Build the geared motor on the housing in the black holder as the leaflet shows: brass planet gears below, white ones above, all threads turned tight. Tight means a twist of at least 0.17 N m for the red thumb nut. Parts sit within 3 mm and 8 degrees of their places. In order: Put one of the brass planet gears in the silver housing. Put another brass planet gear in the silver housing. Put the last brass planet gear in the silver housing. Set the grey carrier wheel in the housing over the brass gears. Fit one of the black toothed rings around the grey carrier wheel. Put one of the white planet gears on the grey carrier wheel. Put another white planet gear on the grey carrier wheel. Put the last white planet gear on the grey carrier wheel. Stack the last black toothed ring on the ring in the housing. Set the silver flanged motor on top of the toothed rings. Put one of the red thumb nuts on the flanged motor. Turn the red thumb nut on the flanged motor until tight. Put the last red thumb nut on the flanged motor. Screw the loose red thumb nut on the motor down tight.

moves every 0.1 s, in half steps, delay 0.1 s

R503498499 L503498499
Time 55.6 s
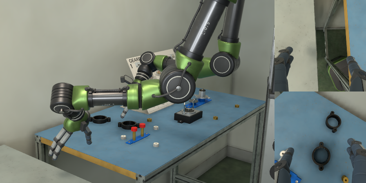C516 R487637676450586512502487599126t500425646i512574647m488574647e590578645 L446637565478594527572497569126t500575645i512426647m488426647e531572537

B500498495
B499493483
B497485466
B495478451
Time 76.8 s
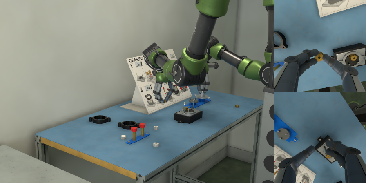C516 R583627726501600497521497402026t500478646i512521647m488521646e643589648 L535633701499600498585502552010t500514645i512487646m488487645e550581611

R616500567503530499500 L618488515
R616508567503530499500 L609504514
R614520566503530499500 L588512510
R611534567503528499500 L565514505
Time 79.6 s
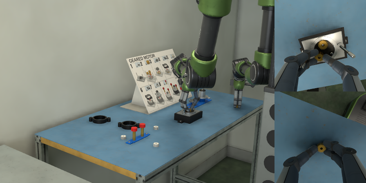C516 R636657758500600500477500403013t500485646i512516648m488515647e634590655 L564646705498600501585501553010t500514644i512487646m488487645e559583610

R500500500t500512496i500491496m500490497
R501498498t500515494i500489495m500488496 Lt500494499i500504499m500506498
R501486498
R500474496 Lt500494498
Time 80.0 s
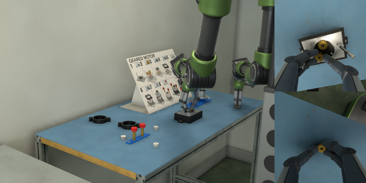C516 R636657759500600500477500403009t500487645i512514647m488514647e634590656 L564646706498600501585501553010t500514645i512487646m488487645e559583610

R500460496 Li500504498
R500458496
R499468497 L499500497
hold
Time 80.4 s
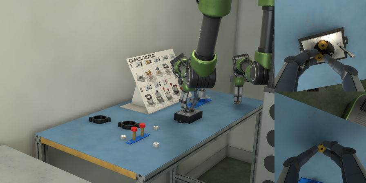C516 R636651758500600500477500403009t500487645i512514647m488514647e634590655 L564646705498600501585501553010t500514645i512487646m488486646e559583610

hold
hold
R501496498 L499500497t500495498i500503499m500505498
L499502497t500498500i500501500m500502500
Lt500501500i500499500m500499500
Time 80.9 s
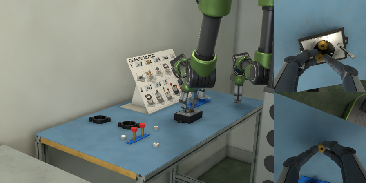C516 R636650759500600500477500403009t500487645i512514647m488514647e634590655 L564646706498600501585501553010t500514645i512487646m488486646e559583610

R496496495 Lt500502500i500498500m500498500
R480484483500494500500 Lt500503500i500497500m500498500
R459468467500488500500 L501498498m500498500
R435450453500480500500 L501496498
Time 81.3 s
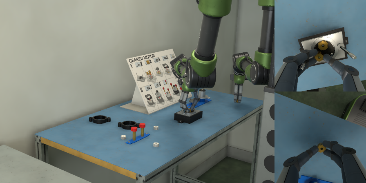C516 R635649758500600500477500403009t500487645i512514647m488514647e634590654 L564646705498600501585501553014t500516645i512485646m488484646e559583610

R421438441500474500500 L499490497t500502500
R413432436500470500500 L499468497t500501500
R410432432497468501500 L499444497t500504500i500497500m500495500
R408436431497468501500 L494414494503498502500t500513500i500488500m500485500
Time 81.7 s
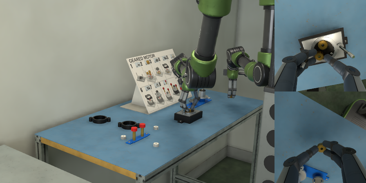C516 R622639749501600501491501400009t500487645i512514647m488514647e636589646 L564645706498600501585501553018t500518645i512483646m488483646e559583610

R407440430497464501500 L484400488507496504500t500520500i500479500m500473499
R403452428497462501500 L454414471516488508500t500525500i500474500m500475500
R400464426499458502500 L428440457523482512500t500519500i500480500m500479499
R397480424499456502500 L410468448531476515500i500488500m500491500
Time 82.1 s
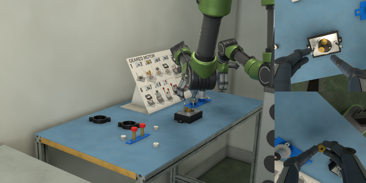C516 R606629738501600500512499401009t500487645i512514647m488514647e641589642 L561629704496600506583500555058t500538645i512464647m488460646e559584606

R395494423499456502500 L407484449534474514500t500505500
R395506423497456501500 L413494451534474514500m500501501
R396514426496456502500 L418496454535476512500
R402516430496460502500 L420496455536476513500
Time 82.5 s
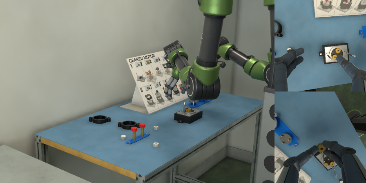C516 R588627725502600500538499407009t500487645i512514647m488514647e646588642 L545625696487596523574494567079t500549645i512453647m488451646e559589589

R411516435497466501500 L419496456538478512500
R428514448499476502500 L420498455538478512500
R449510461499484502500 L418498454539480510500
R472506478 L415498452540480508500
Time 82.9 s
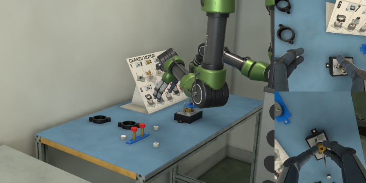C516 R572630714502600499557498418009t500487645i512514647m488514647e648589647 L531624690476588541565483574079t500549645i512453647m488452647e563590574

L412496452540480508500
L410496451539480505500
L414498453536480503500
L426498461529484502500
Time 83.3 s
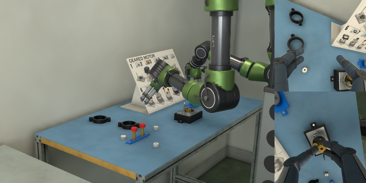C516 R568631711501600498559498420009t500487645i512514647m488514647e647589649 L515624682467575557558468575079t500549645i512453647m488452647e569590564

L445498471521488501500
L468498483
hold
hold
